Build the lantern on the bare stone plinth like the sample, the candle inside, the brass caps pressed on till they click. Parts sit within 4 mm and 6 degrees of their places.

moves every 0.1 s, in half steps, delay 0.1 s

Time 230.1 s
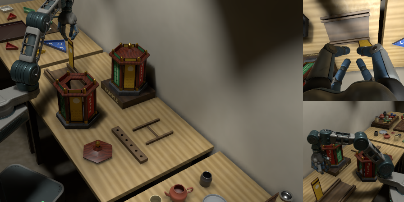C537 R391750726499600500521501598032t500474658i525500658m500525658r475500658e370701660

R494524561501488498500
R491536568
R493540551500500500500
R498534525
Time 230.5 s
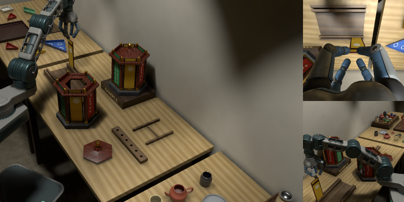C537 R389756739500600500514500599032t500474658i525500658m500525658r475500658e368712674

R503518505
hold
hold
hold
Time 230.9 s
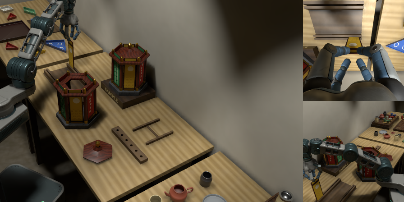C537 R389759740500600500514500599032t500474658i525500658m500525658r475500658e369713674

hold
R500512500
R500526502t500506500i494500500m500494500r506500500
R502530500
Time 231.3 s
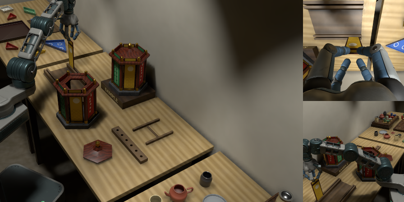C537 R389761740500600500515500599032t500474658i525500658m500525658r475500658e369712673

R500528500t500506500m500494500r506500500
R500516500t500506500i494500500m500494500r506500500
Rt500506500i494500500m500494500r506500500
R500500500t500506500i494500500m500494500r506500500
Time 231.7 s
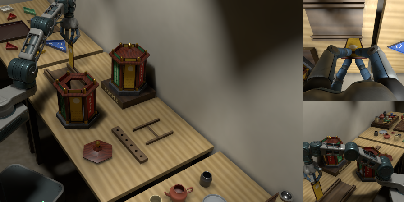C537 R390766740500600500514500599016t500482658i518500658m500517658r482500658e369712672

Rt500506500i494500500m500494500r506500500
Rt500505497i493500496m500492496r507500496
Rt500513491i480500487m500479487r521500487
Rt500521485i468500477m500468476r532500476
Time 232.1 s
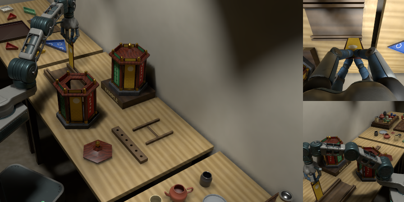C537 R390766740500600500514500599008t500487657i514500657m500513658r487500657e369712672

R500492500t500523485i466500475m500466474r534500475
R500478500e491494504
R501454498r532500476e487494507
R502426491
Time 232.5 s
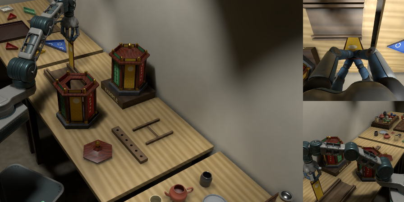C537 R390761740500600500514500599005t500488656i512500657m500512657r488500656e368711673

R509416475
R514424456500498500500
R517436443500490500500
R520446436500478500500
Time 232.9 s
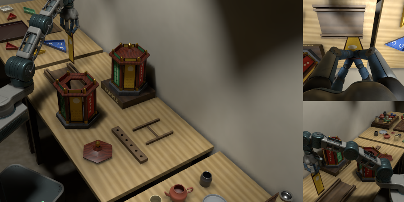C537 R392745732500600501512499599005t500488656i512500657m500512657r488500656e368706669

R521452433498468500500e504452439
R525452422498464500500
R529450411500464500500
R531448404500466500500
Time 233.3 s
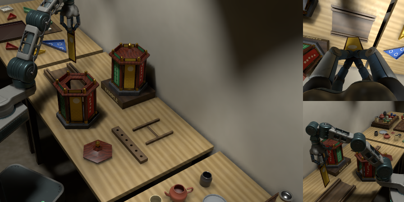C537 R397734716500600501487499599005t500488656i512500657m500512657r488500656e370695654

R531448404498468500500
R530450407498470500500
R530452407498468500500
R531450404498468500500
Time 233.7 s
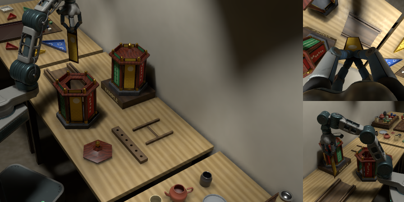C537 R403724696500600500464500593005t500488656i512500657m500512657r488500656e372689639

R530454409500466500500
R528460416500464500500
R523466421500464500500
R520472426500470498500
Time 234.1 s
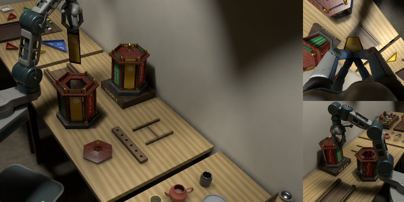C537 R409715678500600501441499581005t500488656i512500657m500512657r488500656e373686626

R519476422501476498500t500521487
R517476408505480497500
R520476399505482495500
R521480397503482495500
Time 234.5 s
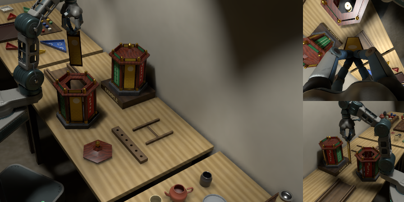C537 R413710659503600504429499570005t500488656i512500657m500512657r488500656e371684611

R518488418501482496500
R514496443501486498500
R507498468500492498500
R503500487
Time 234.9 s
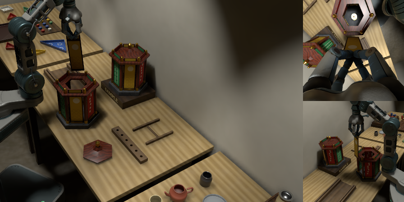C537 R416708645504600506422500563005t500488656i512500657m500512657r488500656e369684601

hold
hold
hold
R504500491499500502500
R508502480
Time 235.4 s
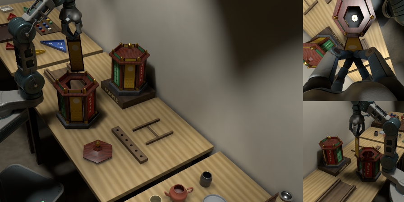C537 R416708645504600505422500562005t500488656i512500657m500512657r488500656e369684601

R510502471499500504500
R508502473499500504500
R507504486
R506506499499500502500
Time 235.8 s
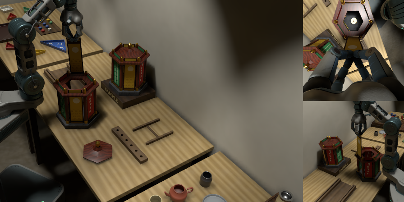C537 R418709639502600505422498562005t500488656i512500657m500512657r488500656e370684599

R506508507497500503500
R506512509497500503500
R504514507
R503510503499500502500
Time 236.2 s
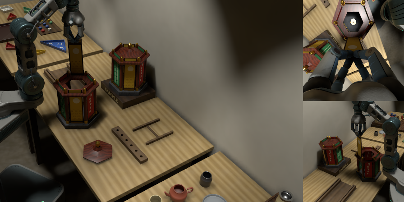C537 R419711641500600503422498562005t500488656i512500657m500512657r488500656e371684600

R502504501
R502502501
hold
hold
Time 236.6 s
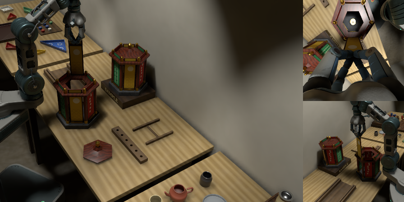C537 R419712641499600502422497562005t500488656i512500657m500512657r488500656e371684601

hold
R498518500
R498540500
R498562500498500499500t500520488m500466474
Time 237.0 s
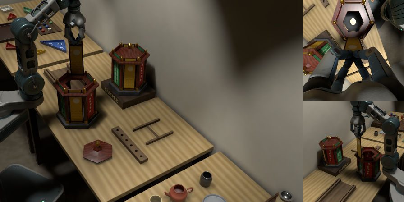C537 R419715641499600502422497562005t500488656i512500657m500512657r488500656e370684599

R500580502
R499588504498500499500
R499588502498500499500
R498582500
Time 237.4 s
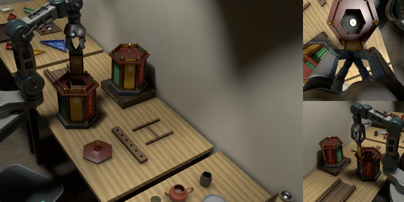C537 R419732641499600500422499562005t500488656i512500657m500512657r488500656e366684595

R500576498
R501564498502500500500e501500485
R503554497502500501500
R503546497505500503500
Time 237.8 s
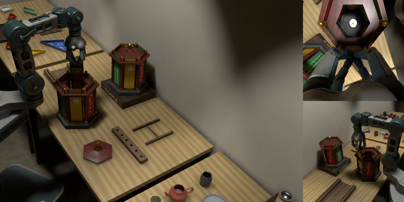C537 R419747641499600500422499562005t500488656i512500657m500512657r488500656e366684593

R504542499
R501538498
R500536498
R500528500
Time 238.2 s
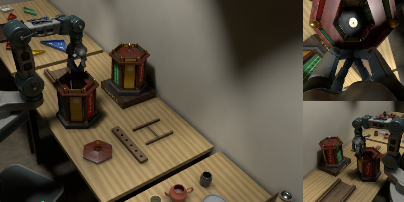C537 R419756641498600502422497562005t500488656i512500657m500512657r488500656e366684593

R500520500
R500510500
hold
hold
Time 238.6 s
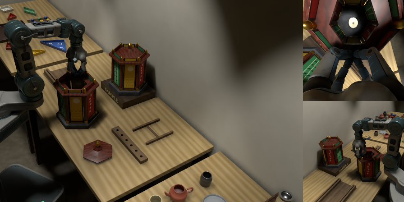C537 R419760641498600502422497562005t500488656i512500657m500512657r488500656e367684593

Rt500515491i474499482m500473481r525499483
Rt500505497i491500495m500490495r509500495
Rt500499500i501500500m500501500r499500500
Rt500497500i503500500m500503500r497500500
Rt500495500i505500500m500505500r495500500
Rt500491500i509500500m500509499r491500500
Rt500491501i509500500m500510500r491500500
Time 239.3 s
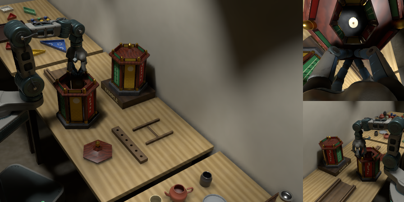C537 R419760641498600502422497562015t500483656i517500657m500517657r483500657e367684593

Rt500495501i505500500m500506500r495500500
Rt500499500m500502500
Rt500501500m500499500
hold
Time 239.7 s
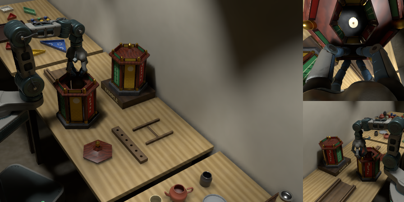C537 R419760641498600502422497562029t500476657i524500657m500524657r477500657e367684593

hold
hold
R500484500t500495500i505500500m500506500r495500500
R501468498498500499500
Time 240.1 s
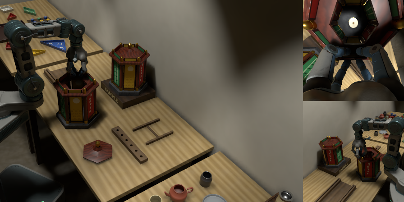C537 R419759641498600502422497562029t500476657i524500657m500524657r476500657e367684593

R506452488
R510448479498500499500
R514460470498508499500
R516478463498516499500
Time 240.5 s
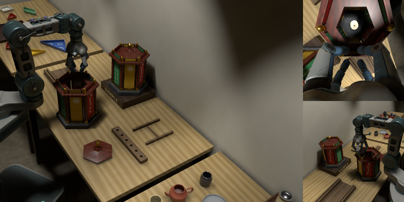C537 R421749637500600501423500564038t500472657i528500657m500529657r472500657e365684591

R522492452498526500500
R529496438500534500500
R534498426500538500500
R535500422500538500500
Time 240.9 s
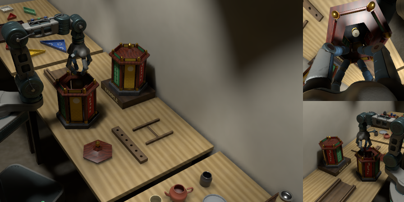C537 R427748624500600500440500580038t500472657i528500657m500529657r472500657e364684588

R535504422500538500500
R536506424500538500500
R534506426498538500500
R533506431498538499500
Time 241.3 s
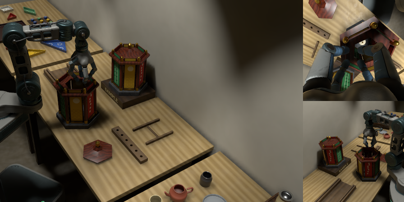C537 R434749608499600500464499593038t500472657i528500657m500529657r472500657e366684586

R532510433500538498500
R530512435500538500500
R529512438500538500500
R528514442498538500500
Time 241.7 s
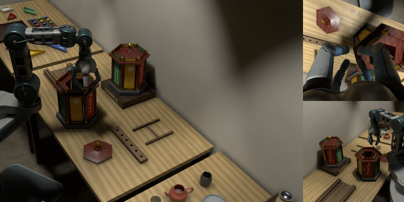C537 R441751594500600501492499600038t500472657i528500657m500529657r472500657e369684584

R526516445498538499500
R525518447500538498500
R523520447500536498500
R522520452500536500500
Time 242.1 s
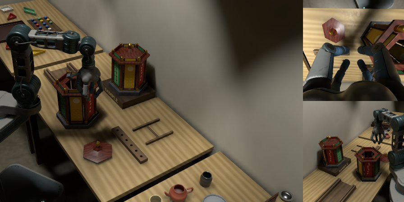C537 R446755582500600500520500598038t500472657i528500657m500529657r472500657e374684582

R521520458500534500500
R520522461500530500500
R522530452498518500500
R526542443
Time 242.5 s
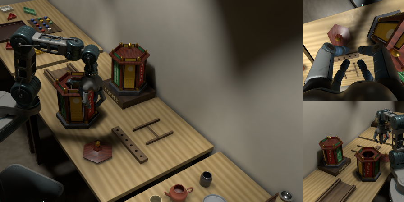C537 R450760573499600500539500592038t500472657i528500657m500529657r472500657e380684580

R530560435
R530574435500500498500
R526586445
R521594456
